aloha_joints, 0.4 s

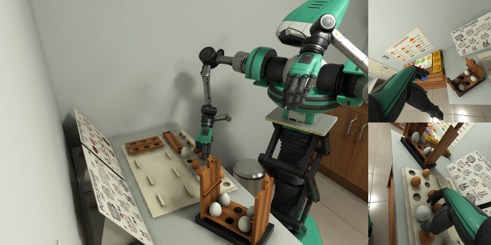R joints 36 97 -77 129 33 -20 43, 327 -302 72, 1 0 -100, 91 42 1, 51, tips 15 14 125, 24 80 125, 6 80 125, -10 40 66, -21 39 60. L joints 97 37 -51 107 69 -113 56, 456 125 512, 0 0 -100, -100 0 0, 96, tips 15 12 123, 21 -106 124, 4 -106 125, -13 -107 122, -28 -104 102. Torso joints 328. Base. Camera 1245 402 829, -66 -61 -44, -66 75 -4
[1.695, 0.651, -0.892, 1.862, 1.204, -1.967, 0.983, 1.00, 0.015, 0.012, 0.123, 0.021, -0.106, 0.124, 0.004, -0.106, 0.125, -0.013, -0.107, 0.122, -0.028, -0.104, 0.102, 0.636, 1.685, -1.340, 2.257, 0.582, -0.357, 0.742, 0.53, 0.015, 0.014, 0.125, 0.024, 0.080, 0.125, 0.006, 0.080, 0.125, -0.010, 0.040, 0.066, -0.021, 0.039, 0.060, 0.328, 0.000, 0.000, 0.000]

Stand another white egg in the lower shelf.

[1.695, 0.651, -0.891, 1.863, 1.205, -1.968, 0.983, 1.00, 0.015, 0.012, 0.123, 0.021, -0.106, 0.124, 0.004, -0.106, 0.125, -0.013, -0.107, 0.122, -0.028, -0.104, 0.102, 0.629, 1.626, -1.375, 2.208, 0.467, -0.366, 0.829, 0.37, 0.015, 0.021, 0.125, 0.024, 0.072, 0.125, 0.006, 0.071, 0.125, -0.010, 0.040, 0.065, -0.021, 0.039, 0.060, 0.328, 0.000, 0.000, 0.000]
